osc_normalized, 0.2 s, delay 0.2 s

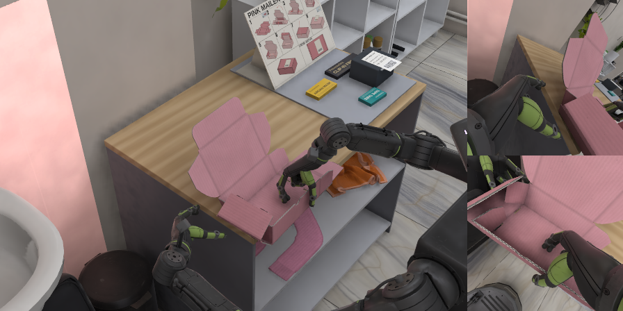R 494 2 25, -31 24 -92, 93 29 -24, 61, tips 16 6 124, 24 84 125, 7 82 123, -10 40 65, -21 39 58. L 608 231 26, -11 -92 -37, -99 11 3, 96, tips 15 12 123, 24 -106 124, 6 -106 125, -10 -40 67, -22 -39 60. Base. Camera -187 911 1175, 54 -53 -66, -71 -71 -1

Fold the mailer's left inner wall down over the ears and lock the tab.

[0.000, 0.000, 0.000, 0.000, 0.000, 0.000, -0.24, -0.004, -0.021, -0.001, 0.000, 0.008, 0.000, 0.001, 0.009, -0.002, -0.003, 0.000, -0.009, -0.002, 0.003, -0.006, 0.000, 0.000, 0.000, 0.000, 0.000, 0.000, -1.00, 0.000, 0.000, 0.000, 0.000, 0.000, 0.000, 0.000, 0.000, 0.000, 0.000, 0.000, 0.000, 0.000, 0.000, 0.000, 0.000, 0.000, 0.000]
